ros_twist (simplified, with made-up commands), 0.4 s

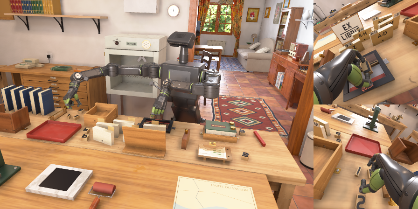R 541 -553 62, 6 32 -94, 100 1 7, 31, tips 16 16 107, 16 79 108, 6 44 74, -10 41 66, -21 39 59. L 403 -55 60, 9 -27 -96, -98 -21 -3, 24, tips 17 -20 106, 17 -73 107, 6 -45 63, -10 -43 56, -22 -42 51. Base. Camera 1603 494 643, -86 -38 -36, -41 91 3

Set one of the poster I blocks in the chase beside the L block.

right_twist: {linear: {x: 0.000, y: 0.001, z: 0.000}, angular: {x: 0.00, y: 0.00, z: 0.00}}
right_gripper: {position: 0.031}
right_thumb: {thumb_x: 0.000, thumb_y: 0.000, thumb_z: 0.000}
right_index: {index_x: 0.000, index_y: 0.000, index_z: 0.000}
right_middle: {middle_x: 0.000, middle_y: 0.000, middle_z: 0.000}
right_ring: {ring_x: 0.000, ring_y: 0.000, ring_z: 0.000}
right_little: {little_x: 0.000, little_y: 0.000, little_z: 0.000}
left_twist: {linear: {x: -0.011, y: -0.075, z: -0.029}, angular: {x: -0.01, y: 0.01, z: 0.05}}
left_gripper: {position: 0.009}
left_thumb: {thumb_x: 0.000, thumb_y: 0.000, thumb_z: 0.000}
left_index: {index_x: 0.000, index_y: 0.000, index_z: 0.000}
left_middle: {middle_x: 0.000, middle_y: 0.000, middle_z: 0.000}
left_ring: {ring_x: 0.000, ring_y: 0.000, ring_z: 0.000}
left_little: {little_x: 0.000, little_y: 0.000, little_z: 0.000}
cmd_vel: {linear: {x: 0.000, y: 0.000}, angular: {z: 0.000}}
